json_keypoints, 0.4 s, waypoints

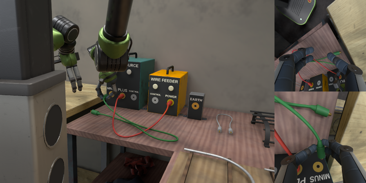R 654 -55 926, 21 17 -96, 11 97 20, 12, tips 0 -16 143, 12 10 147, -12 16 146. L 424 22 1024, 11 -18 -98, 86 51 0, 33, tips 0 26 145, 12 -24 147, -12 -24 147. Base. Camera -425 -260 1219, 97 4 -23, 5 -100 4
{"right": {"points": [629.3, -75.4, 1041.7, 652.4, -70.1, 922.9, 655.8, -39.1, 929.3], "thumb": [0.0, -15.9, 142.8], "index": [11.5, 10.3, 146.7], "middle": [-11.5, 15.8, 146.1]}, "left": {"points": [411.0, 43.3, 1141.5, 446.5, 35.5, 1024.2, 401.3, 8.4, 1024.1], "thumb": [0.0, 25.8, 145.5], "index": [11.5, -24.0, 146.5], "middle": [-11.5, -24.0, 146.5]}, "base": [0.0, 0.0, 0.000]}

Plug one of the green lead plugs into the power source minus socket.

{"right": {"points": [651.5, -78.7, 1042.1, 675.8, -68.7, 924.6, 681.1, -49.9, 928.9], "thumb": [0.0, 12.5, 127.6], "index": [11.5, -15.8, 132.6], "middle": [-11.5, -9.4, 134.0]}, "left": {"points": [410.3, 43.7, 1141.4, 446.3, 36.2, 1024.2, 401.4, 8.4, 1024.1], "thumb": [0.0, 26.0, 144.8], "index": [11.5, -24.8, 146.3], "middle": [-11.5, -24.8, 146.3]}, "base": [0.2, -0.5, 0.000]}
